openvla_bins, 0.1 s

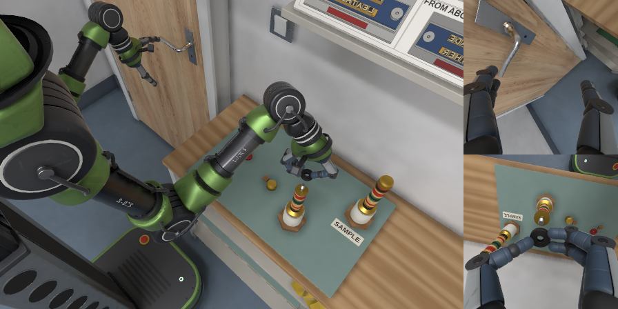R 187 51 803, 10 59 80, -87 -34 35, 20, tips 0 -19 129, 12 18 131, -12 18 130. L -269 -322 1108, 38 -3 92, -2 100 4, 126, tips 0 75 145, 12 -74 147, -12 -74 147. Base. Camera 1775, -2 -56 -83

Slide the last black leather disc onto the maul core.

127 134 131 128 128 128 11 128 128 128 128 128 128 128 128 128 128 128 128 128 128 128 255 128 128 128 128 128 128 128 128 128 128 128 128
